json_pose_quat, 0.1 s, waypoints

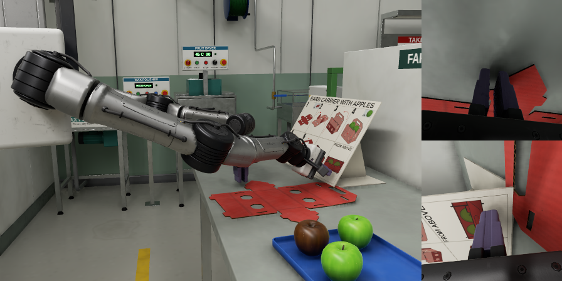R 819 -207 903, 86 -1 -52, -52 0 -86, 0. L 593 -72 876, 0 0 -100, 99 -11 0, 10. Base. Camera 50 -1086 1209, 39 90 -18, 92 -40 -2
{"right": {"position": [0.819, -0.207, 0.903], "rotation": [0.344, -0.614, 0.618, -0.351], "gripper": 0.000}, "left": {"position": [0.593, -0.072, 0.876], "rotation": [0.002, 0.746, 0.666, 0.001], "gripper": 0.010}, "base": [0.000, 0.000, 0.000]}

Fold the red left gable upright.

{"right": {"position": [0.800, -0.237, 0.914], "rotation": [0.345, -0.614, 0.618, -0.350]}, "left": {"position": [0.607, -0.073, 0.878], "rotation": [0.001, 0.750, 0.662, 0.001], "gripper": 0.059}}
